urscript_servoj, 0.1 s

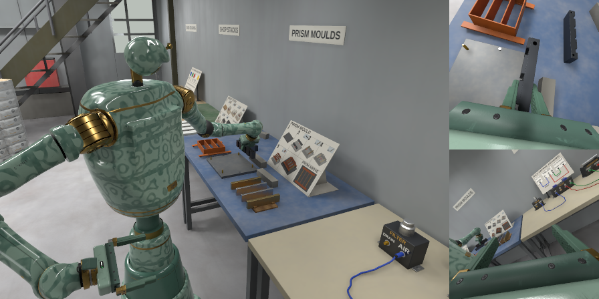R joints -54 65 19 107 -19 58 -121, 313 -348 240, 60 80 -7, 72 -58 -39, 110. L joints -10 45 37 69 45 -115 -45, 124 761 102, -45 38 -81, 66 75 0, 24. Torso joints 474. Base. Camera 775 -803 807, -42 82 -39, 89 45 0
servoj([-0.9425, 1.1383, 0.3385, 1.8748, -0.3297, 1.0053, -2.1188]) # right
rq_move(0) # right
servoj([-0.1767, 0.7880, 0.6535, 1.1997, 0.7906, -2.0111, -0.7851]) # left
rq_move(200) # left
set_torso([0.474])
set_base([0.000, 0.000, 0.0000])

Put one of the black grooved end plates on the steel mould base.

servoj([-0.9396, 1.1383, 0.3353, 1.8682, -0.3309, 1.0128, -2.1220]) # right
servoj([-0.1736, 0.7855, 0.6472, 1.1985, 0.7850, -2.0073, -0.7816]) # left
rq_move(255) # left
